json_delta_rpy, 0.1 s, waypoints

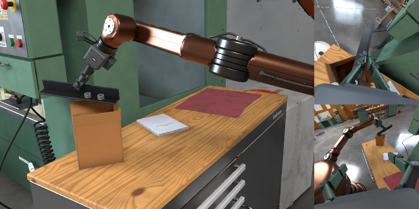R 508 -98 494, 2 88 -47, 100 -1 3, 138. L 844 624 259, 69 14 -71, 38 -90 19, 4. Camera -146 1268 539, 66 -68 -30, -73 -69 -4

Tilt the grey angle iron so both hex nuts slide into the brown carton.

{"right": {"position": {"x": -1.0, "y": -1.1, "z": 0.4}, "rotation": {"roll": 0.0, "pitch": -0.1, "yaw": 0.0}}, "left": {"position": {"x": -3.4, "y": 4.4, "z": 5.2}, "rotation": {"roll": -5.8, "pitch": -2.7, "yaw": 0.1}, "grip": 0.00}}
